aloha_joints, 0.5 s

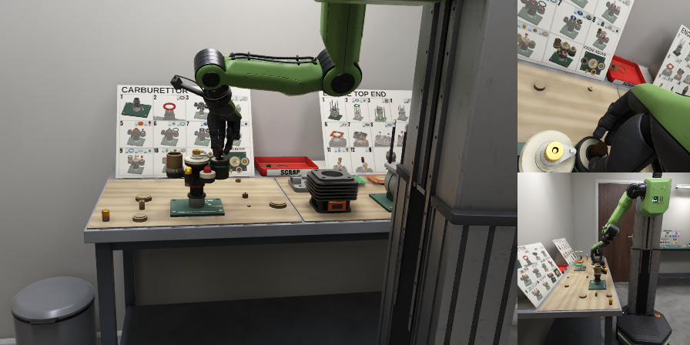R joints -15 32 113 -111 116, 289 -405 151, 3 3 -100, -36 -93 -4, 23, tips 15 27 125, 24 66 126, 6 66 125, -10 40 66. Torso joints 859. Base. Camera 220 719 414, -2 -96 -27, -100 1 4
[-0.257, 0.566, 1.965, -1.943, 2.025, 0.24, 0.015, 0.027, 0.125, 0.024, 0.066, 0.126, 0.006, 0.066, 0.125, -0.010, 0.040, 0.066, 0.859, 0.000, 0.000, 0.000]

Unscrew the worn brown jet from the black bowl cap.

[-0.324, 0.605, 2.012, -1.835, 1.905, 0.08, 0.015, 0.038, 0.123, 0.023, 0.057, 0.125, 0.006, 0.059, 0.124, -0.010, 0.040, 0.066, 0.859, 0.000, 0.000, 0.000]
